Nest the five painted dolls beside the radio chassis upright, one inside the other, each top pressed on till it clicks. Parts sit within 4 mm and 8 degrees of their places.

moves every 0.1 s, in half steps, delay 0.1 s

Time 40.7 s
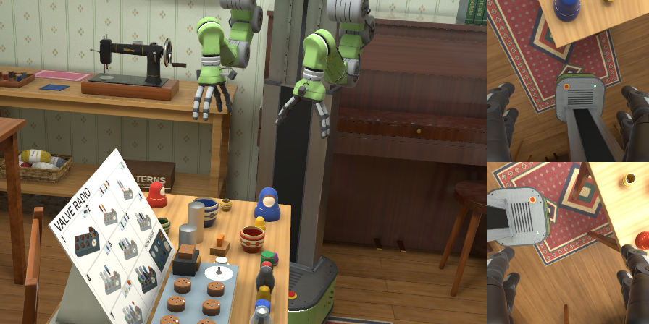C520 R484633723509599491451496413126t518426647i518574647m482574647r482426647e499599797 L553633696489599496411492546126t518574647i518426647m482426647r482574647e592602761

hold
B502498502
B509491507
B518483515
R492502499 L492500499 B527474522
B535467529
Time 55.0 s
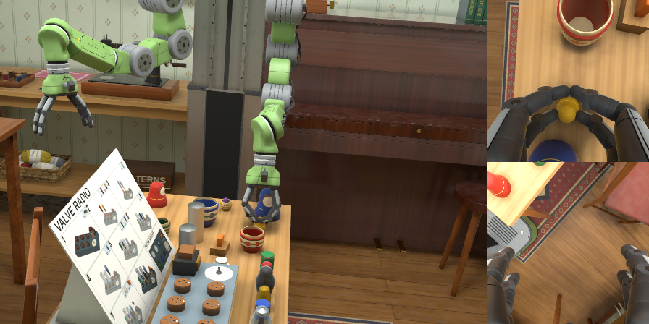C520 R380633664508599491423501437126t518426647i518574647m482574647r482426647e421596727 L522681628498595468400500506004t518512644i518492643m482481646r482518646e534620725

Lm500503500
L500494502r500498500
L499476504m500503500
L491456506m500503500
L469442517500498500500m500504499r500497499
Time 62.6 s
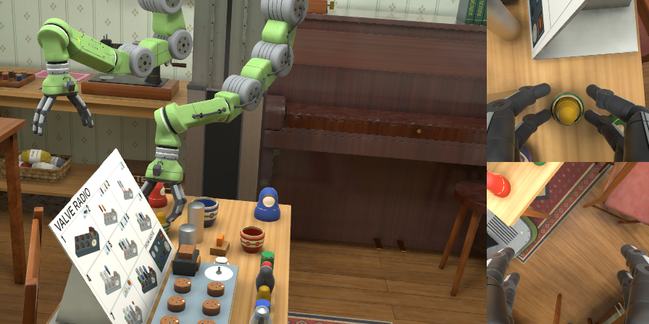C520 R380633664508599491423501437126t518426647i518574647m482574647r482426647e421596727 L455674612494595469402500520043t518530646i518471647m482471646r482530646e506608693

L502476502
L499452504t500503500i500497499m500497500r500503500
L488438510500506500500
L476444522500514500500i500497500
L455470537498524502500
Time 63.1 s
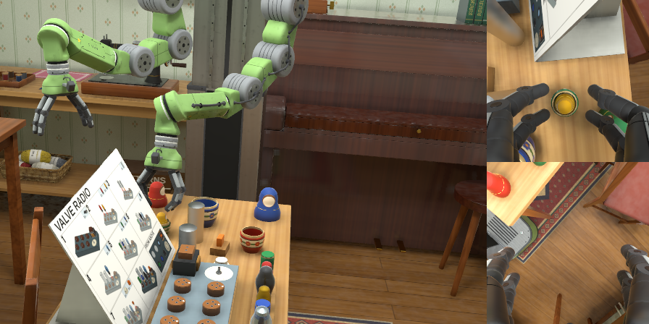C520 R380633664508599491423501437126t518426647i518574647m482574647r482426647e421596727 L453665614493595469403500523048t518532646i518468646m482469646r482532646e506607694

L440502550498534502500
L435518556496538501500
L438518552496536501500
L452514540498528502500
L467508527500520502500
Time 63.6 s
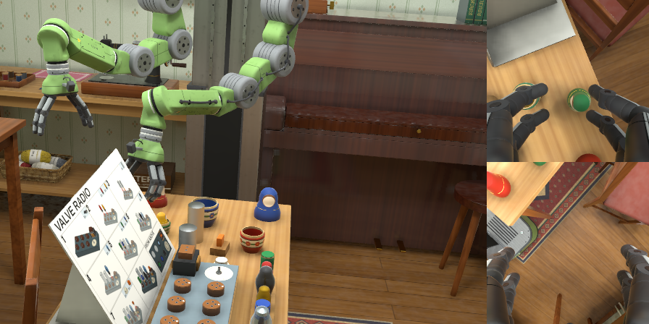C520 R380633664508599491423501437126t518426647i518574647m482574647r482426647e421596727 L438666626483594469414501550049t518533646i518467647m482468646r482532646e503608699

L485504516500510502500
hold
hold
hold
L497512495500500502500
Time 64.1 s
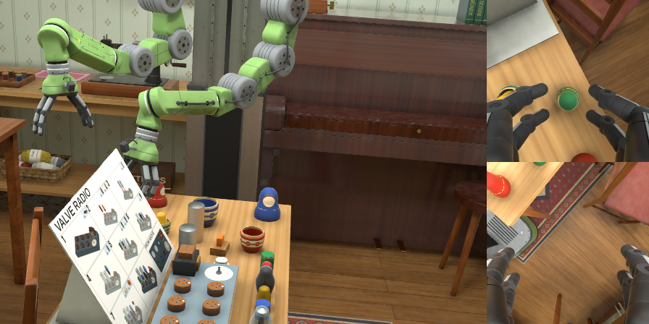C520 R380633664508599491423501437126t518426647i518574647m482574647r482426647e421596727 L434667628481594470417500556049t518533646i518467647m482468646r482532646e503609701

L492526488
L494540489
L497544493500500502500t500497500i500503500m500502500r500498500
L500540498t500492500i500508500m500508500r500492500
L502530500t500497500i500504500m500504500r500496500
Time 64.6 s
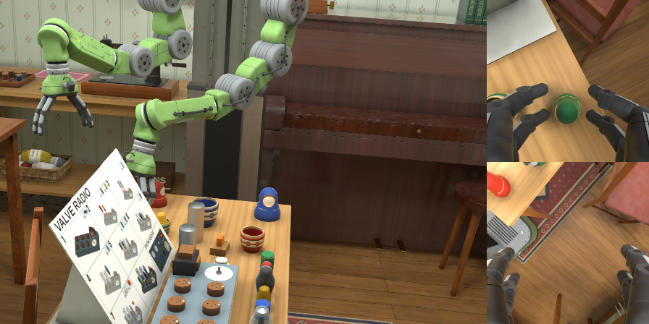C520 R380633664508599491423501437126t518426647i518574647m482574647r482426647e421596727 L433676626480593471417500556046t518531647i518469647m482469646r482532646e501609698

L502516502t500488497i500518495m500518496r500482496
Lt500497500i500503500m500502500r500497500
Lt500496501i500503501m500503501r500501501
Lt500495499i500509498m500512497r500487497
Lt500483493i500526489m500528489r500471489
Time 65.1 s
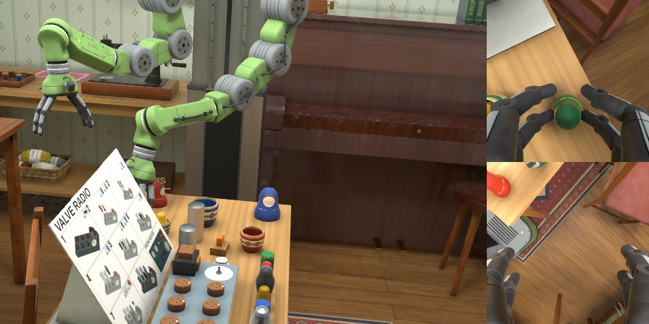C520 R380633664508599491423501437126t518426647i518574647m482574647r482426647e421596727 L432679626479593470417499556028t518522646i518478646m482476646r482525646e500610698

Lt500480491i500529486m500532485r500466485
Lt500507503i500489504m500500501r500499501
hold
L504496501
L504480501t500504501m500502500
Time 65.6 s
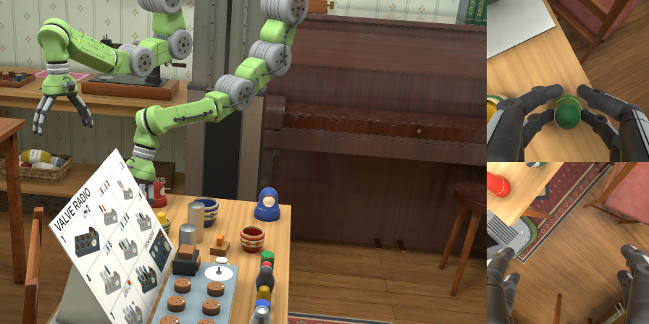C520 R380633664508599491423501437126t518426647i518574647m482574647r482426647e421596727 L432679626479593470417499556021t518520646i518483646m482476647r482524647e500610698

L508460499498500500500r500497499
L519436495498496500500m500503500
L534424492500490500500r500496499
L551424485500484500500m500504499
L569436480500478498500r500496499
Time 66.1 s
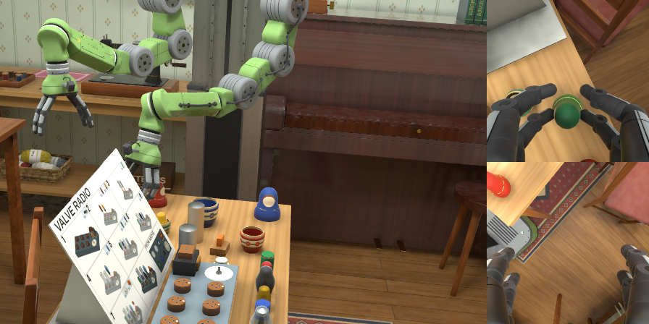C520 R380633664508599491423501437126t518426647i518574647m482574647r482426647e421596727 L437665625480593469414499552028t518522646i518478647m482476648r482523647e503609700

L579456477500476498500m500505498
L579478475500476498500
L564496481502480498500m500505498r500495498
L545502486500484500500
L523504494m500505499
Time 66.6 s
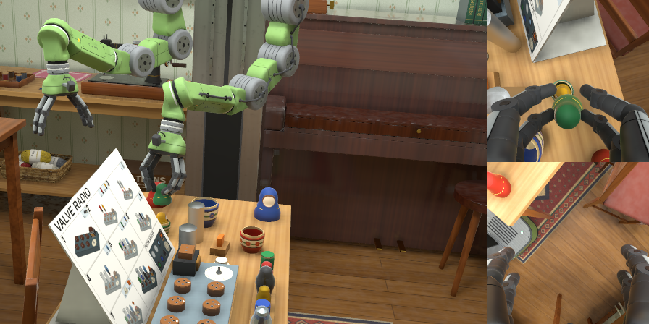C520 R380633664508599491423501437126t518426647i518574647m482574647r482426647e421596727 L455658619487593466406500535028t518522646i518478647m482477647r482523647e510609700

Lm500506499r500494499
hold
hold
L497510485
L491524468502500498500m500507498r500493498
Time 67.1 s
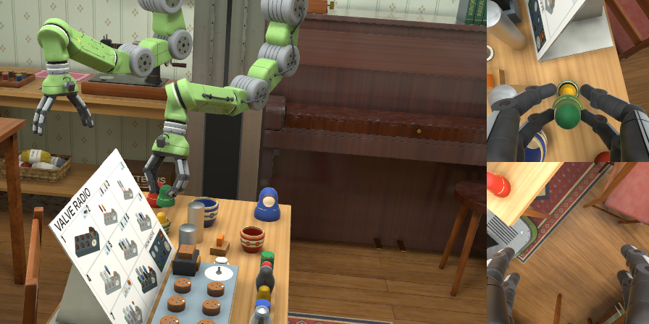C520 R380633664508599491423501437126t518426647i518574647m482574647r482426647e421596727 L457659618488593465405500532028t518522646i518478647m482477647r482523647e511610701

L489540468
L494548479
L499544492
L502530498m500508498r500492498
L504522503
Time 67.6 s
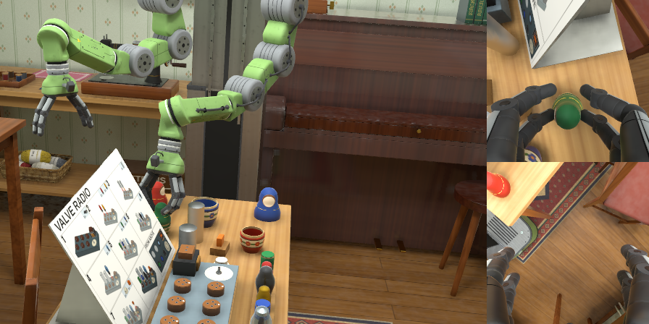C520 R380634664508599491423501437126t518426647i518574647m482574647r482426647e421596727 L455669612489594467405501532028t518522646i518478647m482477647r482523647e508609695

L504520503
L504516503r500492498
L504510503m500508498
L504490503r500492498
L504464503m500509498
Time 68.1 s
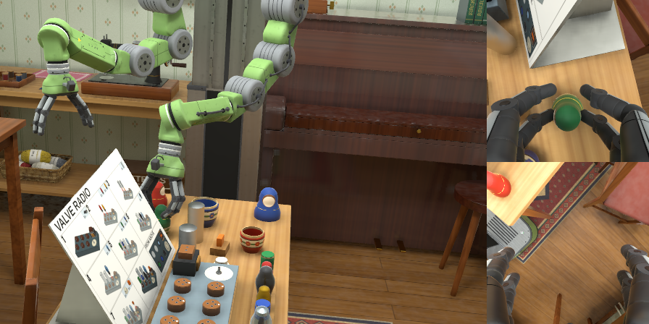C520 R380633664508599491423500437126t518426647i518574647m482574647r482426647e421596727 L455671612489593466405500532028t518522646i518478647m482477647r482523646e508609695

L506428503
L513402508r500491498
L536406525500498500500
L560422539500496500500m500510498
L583454549500494498500
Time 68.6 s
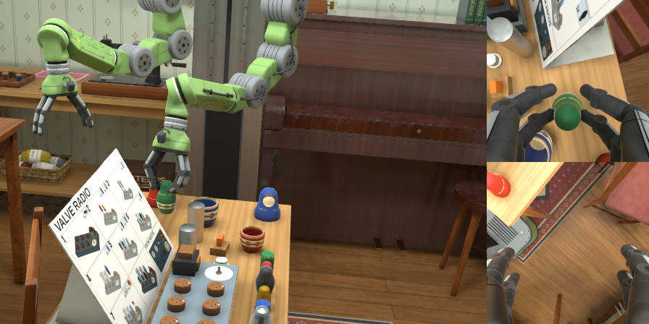C520 R380633664508599491423501437126t518426647i518574647m482574647r482426647e421596727 L460652615489593466405500532028t518522646i518478647m482477647r482523647e510607697

L596480552502494498500
L604498545502494498500r500490497
L611502530502494498500m500510497e552508550
L613506506500492498500
L611508483500492498500
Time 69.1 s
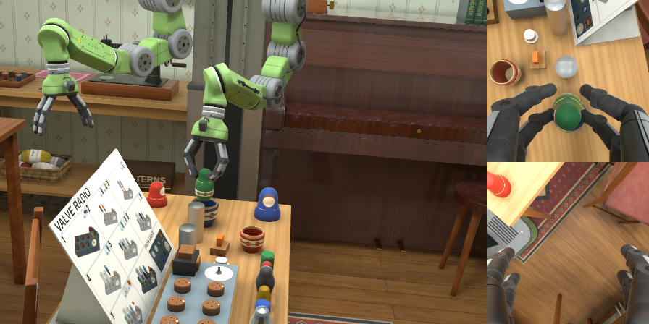C520 R380633664508599491423501437126t518426647i518574647m482574647r482426647e421596727 L485648625490593465404500527028t518522646i518478647m482477647r482523647e524611711

L605514460500492498500r500489497
L596512442500494500500
L585512432500494500500
L575510432500494498500m500510496
L558506447
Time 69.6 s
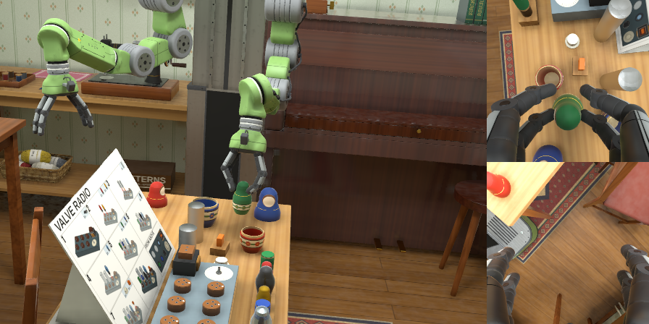C520 R380633664508599491423501437126t518426647i518574647m482574647r482426647e421595727 L510652611492594466402500521028t518522646i518478647m482477647r482523647e530611708

L539504464m500511496
L519500483498498500500r500488496
hold
L502498502
Lm500511497
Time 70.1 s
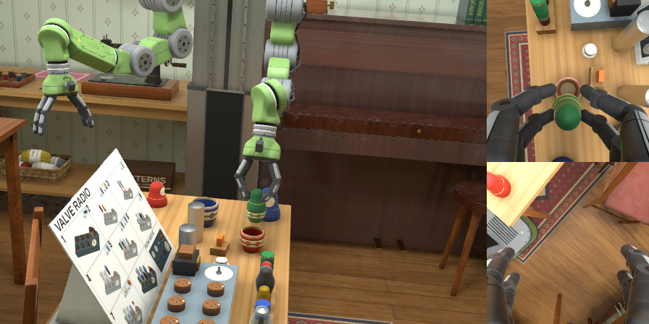C520 R380633664508599491423500437126t518426647i518574647m482574647r482426647e421595727 L517653604493593465402500519028t518522646i518478647m482477646r482523647e531610701

hold
Lr500488496
hold
L498498502m500512497
Lr500488496
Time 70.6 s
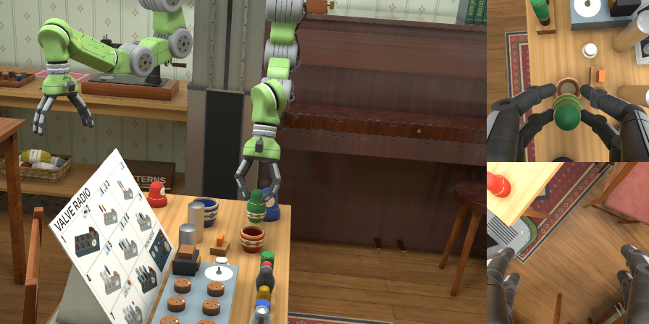C520 R380633664508599491423501437126t518426647i518574647m482574647r482426647e421595727 L517653604493593465402500519028t518522646i518478647m482477647r482522647e531610701

hold
hold
L499508484m500513496
L496518467
L494532466
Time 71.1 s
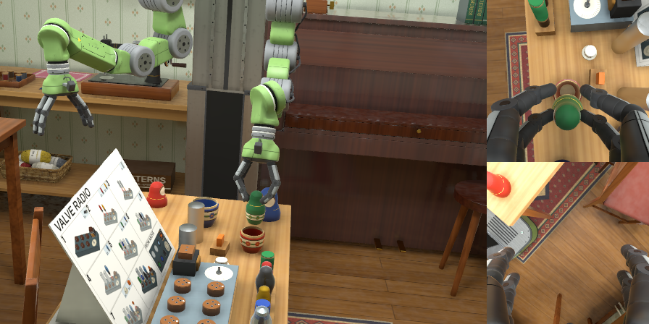C520 R380633664508599491423500437126t518426647i518574647m482574647r482426647e421595727 L516654602493593465402500520028t518522646i518478647m482477647r482522646e531610700

L496546479r500488497
L499554492
L500550500t500503500i500497500m500510496r500491497
L502542502t500509500i500491500m500504497r500497497
L502530500t500512500i500488500m500498498r500503498
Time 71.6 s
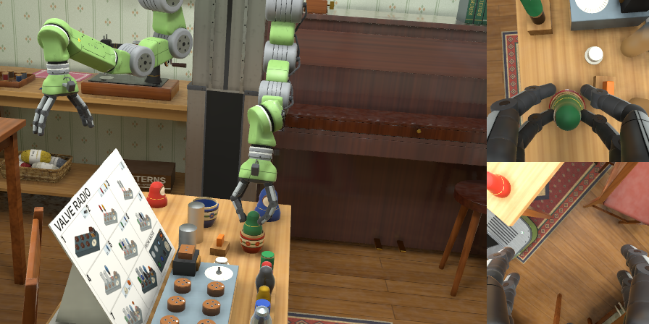C520 R380633664508599491423501437126t518426647i518574647m482574647r482426647e421595727 L515666598493594465402500519031t518524646i518477647m482477646r482523647e530611696

L502516500m500496498r500505498
Lm500494500r500506500
L502500502m500492501r500507501
Lm500492502r500507502
hold
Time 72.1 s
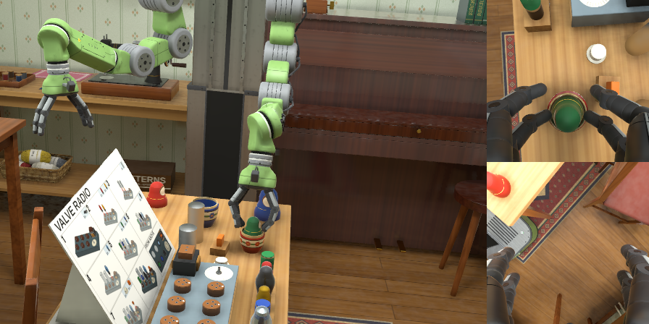C520 R380633664508599491423501437126t518426647i518574647m482574647r482426647e421595727 L515670597493593465402500519052t518534646i518466647m482470645r482530646e530612696

hold
L502478502
L500456502t500503500i500497500m500497500r500503500
L492430509m500496500r500504500
L482422519500502500500i500497500
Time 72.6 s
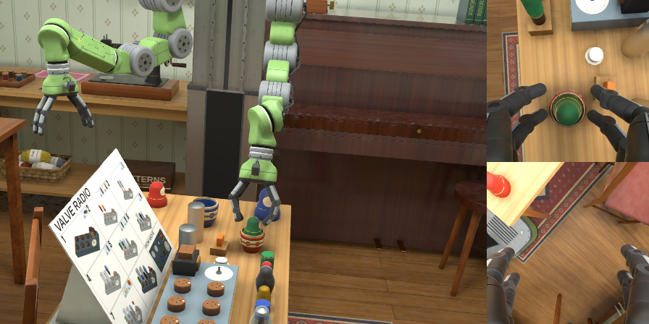C520 R380633664508599491423501437126t518426647i518574647m482574647r482426647e421595727 L515664598493593465402500519055t518536646i518465647m482465646r482535647e530611696

L460446542500510500500
L438482562502516500500
L426504574502518500500
L421508577502518500500
L423510578502518500500
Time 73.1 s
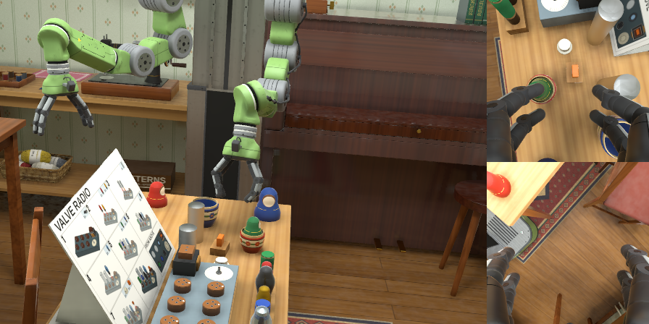C520 R380633664508599491423501437126t518426647i518574647m482574647r482426647e421595727 L501655611490593466405500530058t518537646i518463647m482463646r482537647e528611704

L424510576502518500500
L424510576502518500500
L424510576502518500500
L426510576502518500500
L426510576502518500500
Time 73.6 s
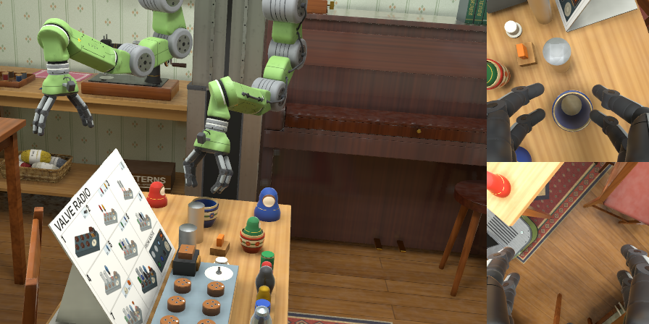C520 R380633664508599491423501437126t518426647i518574647m482574647r482426647e421595727 L481658631485594468410501545058t518537646i518463647m482463646r482537647e527614716

L426510576502518502500
L424508574502518502500
L424508574502516500500
L426508574502516500500
L428510573502516502500
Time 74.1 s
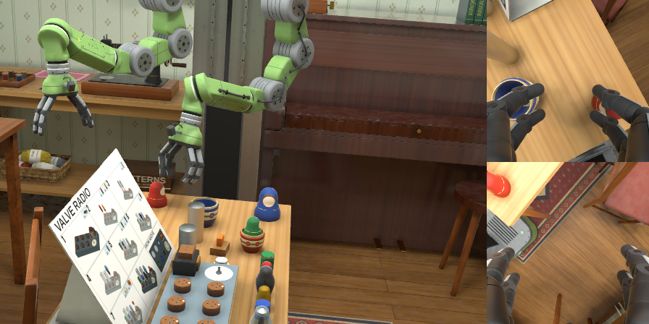C520 R380633664508599491423501437126t518426647i518574647m482574647r482426647e421595727 L461661650481594472418501558058t518537646i518463647m482463646r482537647e526615722

L433508567502516502500
L450506552502512500500
L467502535502508500500
L484502520
L495500507502502502500
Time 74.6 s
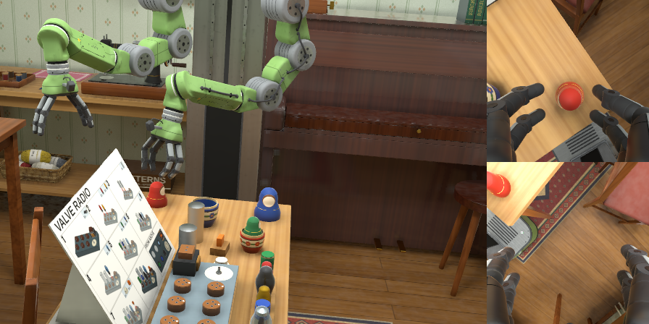C520 R380633664508599491423501437126t518426647i518574647m482574647r482426647e421595727 L447662664479594475425501566058t518537646i518463647m482463646r482537647e523616723

hold
hold
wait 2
L504498501
hold
hold
